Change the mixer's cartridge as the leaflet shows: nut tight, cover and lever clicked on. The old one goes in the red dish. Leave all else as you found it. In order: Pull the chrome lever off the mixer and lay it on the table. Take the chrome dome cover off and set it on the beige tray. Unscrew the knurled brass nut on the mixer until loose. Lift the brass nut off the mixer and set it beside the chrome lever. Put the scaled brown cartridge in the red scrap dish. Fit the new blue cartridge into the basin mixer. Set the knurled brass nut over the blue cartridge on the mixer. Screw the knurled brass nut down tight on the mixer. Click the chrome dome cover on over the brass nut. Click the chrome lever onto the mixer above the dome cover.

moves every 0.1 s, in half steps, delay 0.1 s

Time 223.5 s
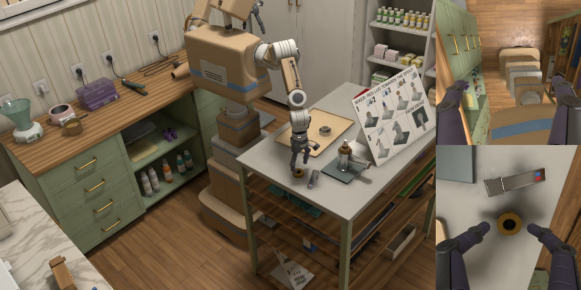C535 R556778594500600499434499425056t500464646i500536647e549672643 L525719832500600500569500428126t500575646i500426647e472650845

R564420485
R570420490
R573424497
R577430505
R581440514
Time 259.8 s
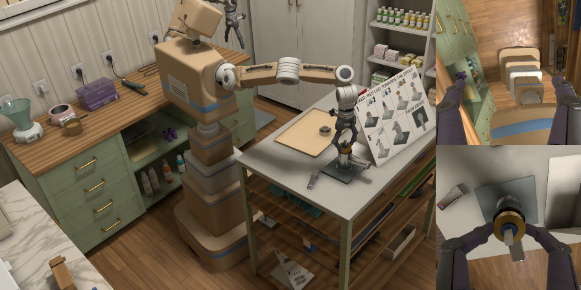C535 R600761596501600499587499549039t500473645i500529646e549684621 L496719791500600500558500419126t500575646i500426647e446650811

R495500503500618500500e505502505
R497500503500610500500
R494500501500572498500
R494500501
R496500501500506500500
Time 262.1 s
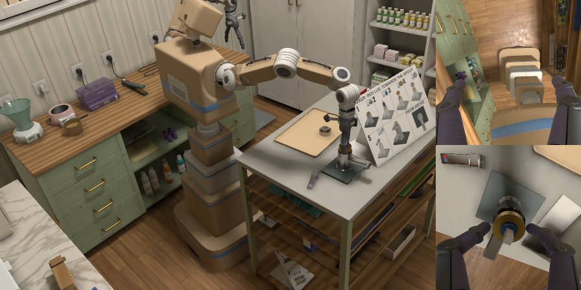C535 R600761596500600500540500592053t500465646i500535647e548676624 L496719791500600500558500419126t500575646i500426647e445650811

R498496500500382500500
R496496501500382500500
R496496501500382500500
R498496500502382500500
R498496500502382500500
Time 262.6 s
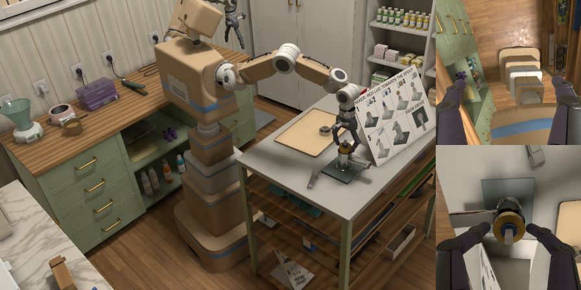C535 R600761596499600499429500571053t500465646i500535647e548672627 L496719791500600500558500419126t500575646i500426647e445650811

R498496500500384500500
R496496501500384500500
R497496503500384500500
R497496503502384500500
R496498501502382500500
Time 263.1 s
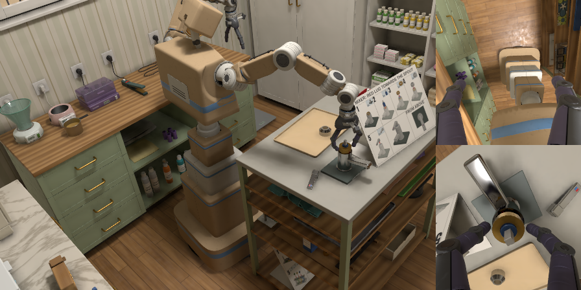C535 R600761596499600499405499469053t500465646i500535647e550672631 L496719791500600500558500419126t500575646i500426647e446650811

R496498499500382500500
R496496501500384500500
R497496503500382500500
R496496501502392500500
R496496501502432500500
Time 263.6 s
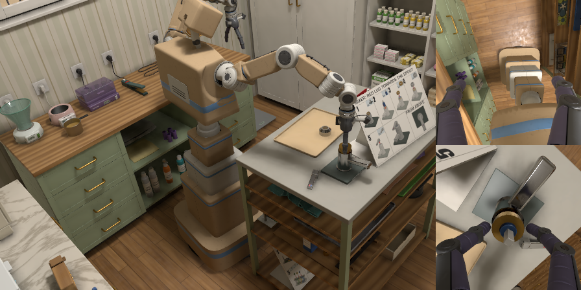C535 R600761596500600499484499401053t500465646i500535647e552674633 L497719791500600500558500419126t500575646i500426647e445650811

R496496501500474500500
hold
hold
Rt500505500i500495499
hold
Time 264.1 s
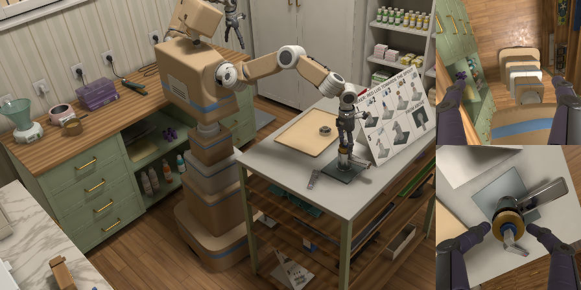C535 R600761596500600499515499401053t500465646i500535647e553675634 L496719791500600500558500419126t500575646i500426647e445650811

R498496500500502500500t500505500i500495500
Rt500500501i500495500
R496498501500504500500t500502500i500497500
R496498501500514500500t500509498i500488497
R496498501500554498500t500516495i500479494
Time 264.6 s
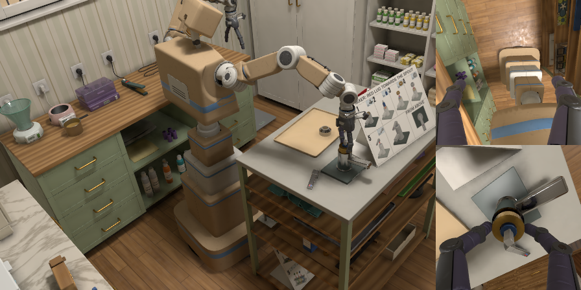C535 R600761596500600499512499401045t500469646i500530647e553675633 L496719791500600500558500419126t500575646i500426647e445650811

R496498501500594498500t500517495i500476493
R498496500500612498500t500518495i500476493
R498496499500618500500
R498496499500618498500i500476492
R498496500500616498500
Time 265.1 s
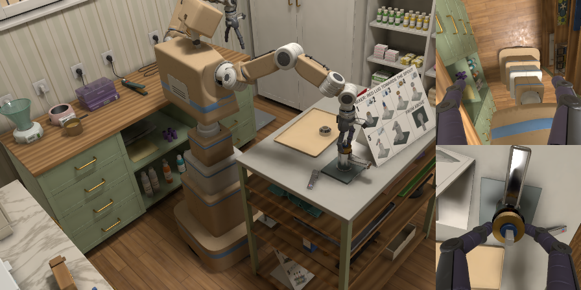C535 R600761596500600500429499429041t500471646i500529646e551673632 L496719791500600500558500419126t500575646i500426647e446650811

R496496501500620498500
R496498499500618500500
R498496499500618500500
R498496499498618499500
R496498499498618499500
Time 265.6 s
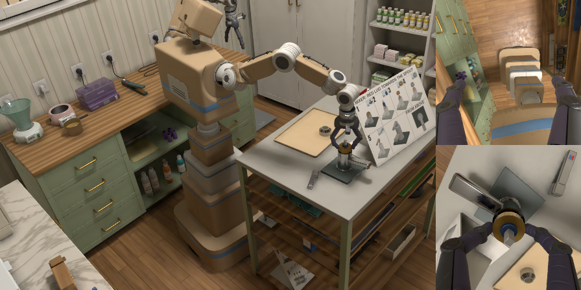C535 R600761596500600500405500532041t500471646i500529646e548672628 L497719791500600500558500419126t500575646i500426647e446650811

R496496501500618498500
R496496499500620500500
R496498499500618500500
R496498501498618500500
R496496501498616499500e505512497
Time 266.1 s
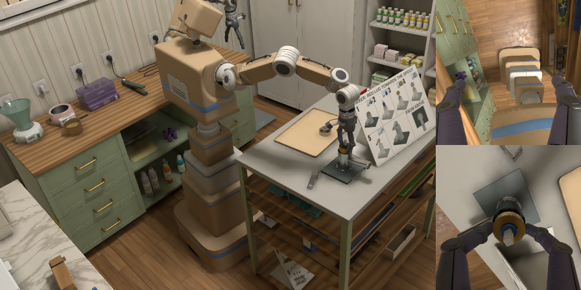C535 R600761596500600500485500599041t500472646i500530646e547675625 L496719791500600500558500419126t500575646i500426647e446650811

R496498499500618498500
R496496499500620498500
R496496499500620500500
R496498501500620500500
R496498501498618500500
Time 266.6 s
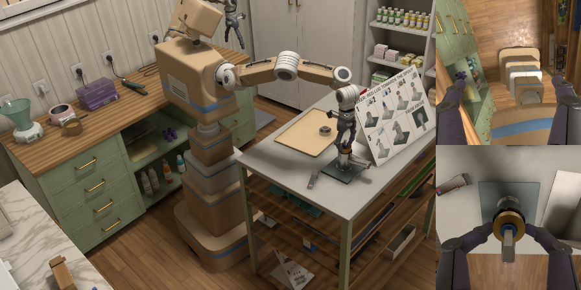C535 R600761596500600500581500559041t500472646i500529646e548679623 L497719791500600500558500419126t500575646i500426647e446650811

R496496501498620500500
R496498501500618498500
R496498499500612498500
R496496499500568500500
R496496499500524500500
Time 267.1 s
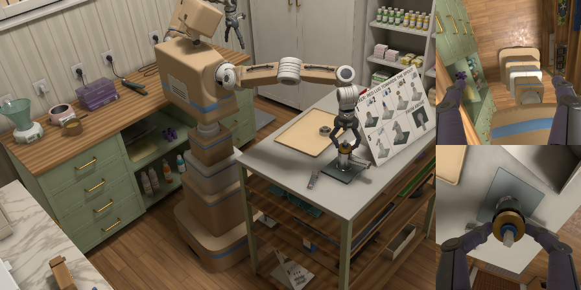C535 R600761596500600500591500459041t500471646i500529646e550684622 L496719791500600500558500419126t500575646i500426647e446650811

hold
hold
Rt500513496i500481495
R496496499498496500500t500504499i500493499
R496496499498492500500t500499500i500501500
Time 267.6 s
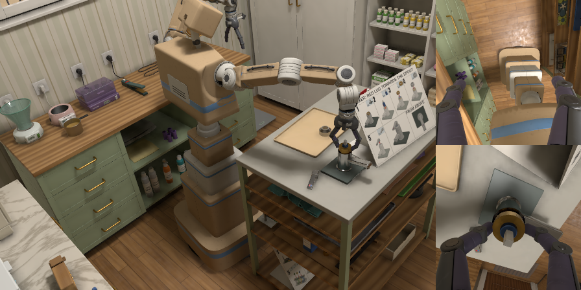C535 R600761596500600500589500455041t500471646i500529646e551685622 L496719791500600500558500419126t500575646i500426647e445650811

R496496499500480500500t500497500i500503500
R496496501500442500500t500496500i500505500
R496496501500404500500
R496496501500386500500t500497500i500502500
R494496501500382500500
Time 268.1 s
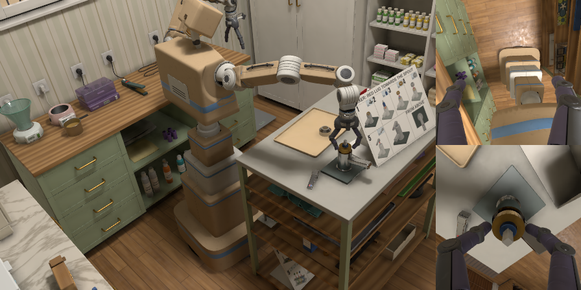C535 R600761596500600499600500504051t500466646i500534646e550683622 L496719790500600500558500419126t500575646i500426647e445650811

R496496501500380500500i500501500
R496496501500382500500
R496496501500382500500
R496496501500382502500
R498494500500382500500
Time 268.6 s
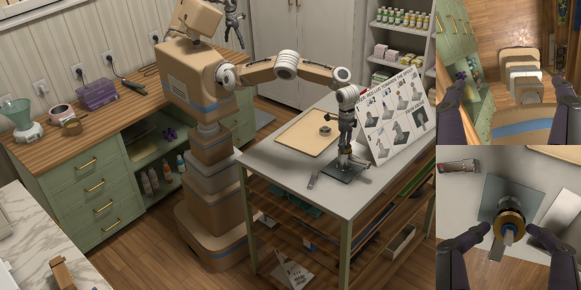C535 R600761596500600500542500591053t500465646i500535646e548678623 L496719791500600500558500419126t500575646i500426647e445650811

R498496500500380500500
R496496501500384500500
R496496501500382500500
R496496501500380500500
R498496500500384500500
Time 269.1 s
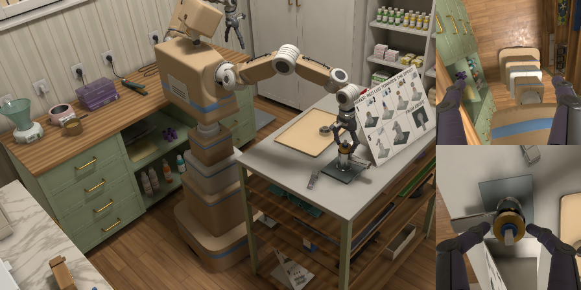C535 R600761596500600499437500578053t500465646i500535646e547673626 L496719791500600500558500419126t500575646i500426647e445650811

R498496500500384500500
R496496501500384500500
R497496503500380500500
R497496503500384500500
R498496500500384500500
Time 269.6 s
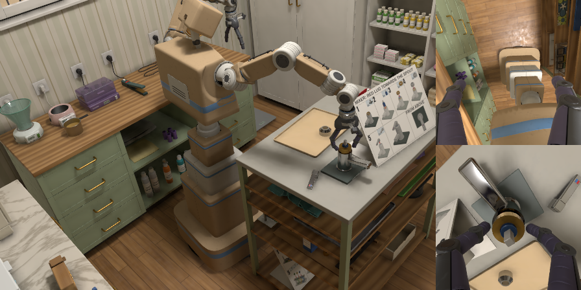C535 R600761596500600499402500480053t500465646i500535646e549672630 L496719791500600500558500419126t500575646i500426647e445650811

R496496501502382500500
R496496501502384501500
R496496501500384500500
R496498501500382500500e518522508
R497496503500388500500
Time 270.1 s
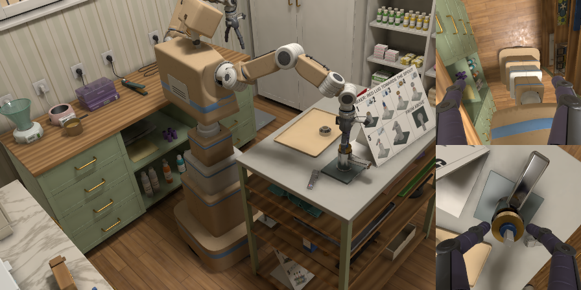C535 R600761596500600499473499404053t500465646i500535646e551673632 L496719790500600500558500419126t500575646i500426647e445650811

R497496503502432501500
R496496501502474500500
hold
hold
Rt500505500i500496500
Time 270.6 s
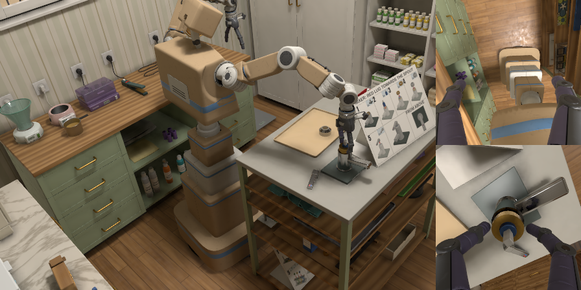C535 R600761596500600499515499401053t500465646i500535646e553676633 L496719790500600500558500419126t500575646i500426647e445650811

hold
R498498500500502500500t500505500i500496500
Rt500502500i500496500
R496496501500504500500t500499500i500496500
R496496501500514500500i500496500
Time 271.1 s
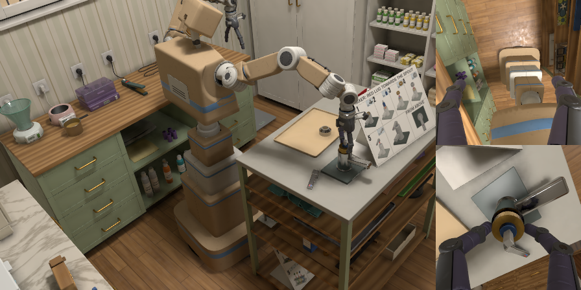C535 R600761596500600499514500401045t500468646i500530646e553676633 L496719791500600500558500419126t500575646i500426647e445650811

R496498501500552500500t500504499i500496499
R496498501500594498500t500512498i500487497
R497496503500616498500t500518495i500478493
R498496500500618498500t500518495i500477493
R498496500500618500500t500518495i500475492
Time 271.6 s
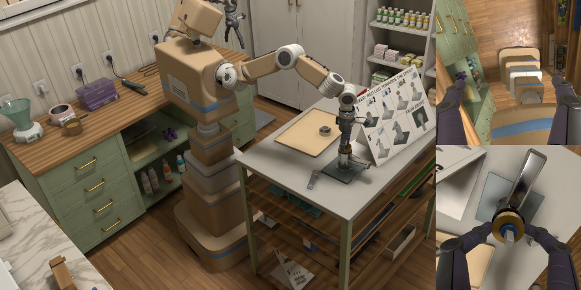C535 R600762596500600500446500416041t500471646i500529646e552674632 L496719791500600500558500419126t500575646i500426647e445650811

R498496500500620500500t500517495
R498496500498618499500
R498496500498620499500
R498496499500618498500
R498496499500618498500
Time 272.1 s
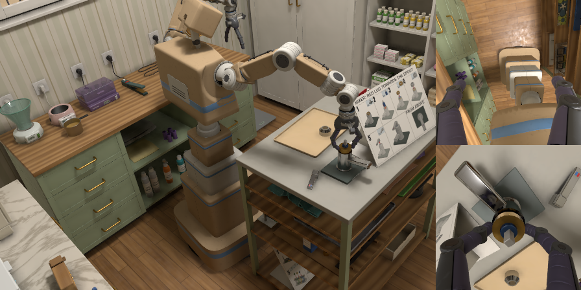C535 R600762596500600500400500509041t500471646i500529646e549672630 L496719791500600500558500419126t500575646i500426647e446650811

R498496499500620500500
R498496499500620500500
R498496499498620499500
R498496499498618499500
R498496499500618498500
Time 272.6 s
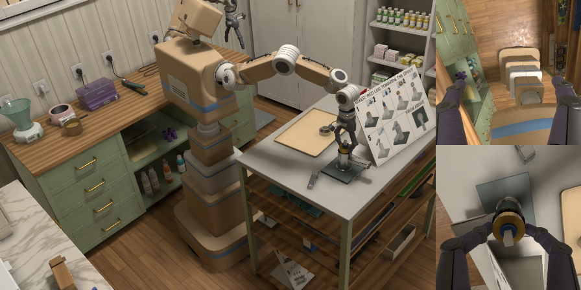C535 R600762596500600500463500593041t500471646i500529646e547674626 L496719791500600500558500419126t500575646i500426647e446650811

R496496499500620500500
R496496499498620500500
R498496499498618500500
R496496499500618498500
R496496499498620499500
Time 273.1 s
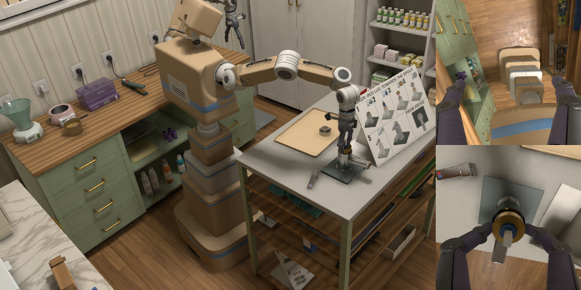C535 R600762596500600500567500574041t500471646i500529646e548678623 L497719791500600500558500419126t500575646i500426647e446650811

R496496499498616500500
R496496499500618500500
R496496499500618498500
R496496499498612499500
R496496499498570500500
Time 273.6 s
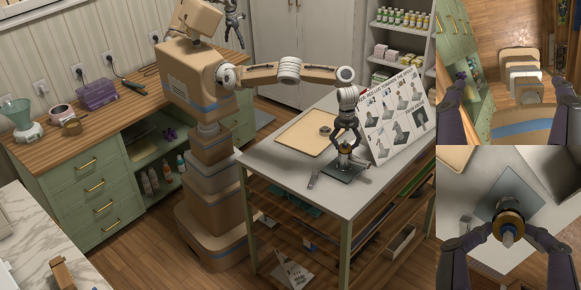C535 R600762596500600500597500475041t500471646i500529646e550684622 L497719791500600500558500419126t500575646i500426647e445650811

R496496499500526500500
R496496499500504500500
hold
hold
Rt500513497i500481495
R494496499500496498500t500504499i500493499
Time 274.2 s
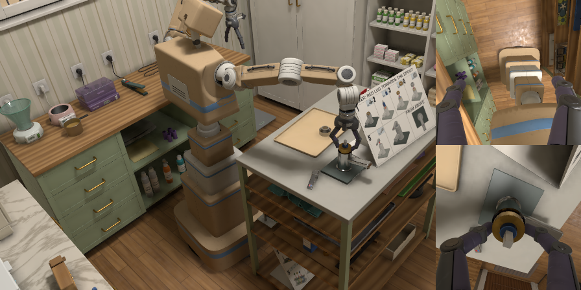C535 R600762596500600500589500455041t500471646i500529646e551685622 L496719791500600500558500419126t500575646i500426647e445650811

R494496499500492500500t500499500i500501500
R496496499498480500500t500497500i500503500
R496496501498442500500t500496500i500504500
R496496501500404500500t500497500
R496496501500386500500
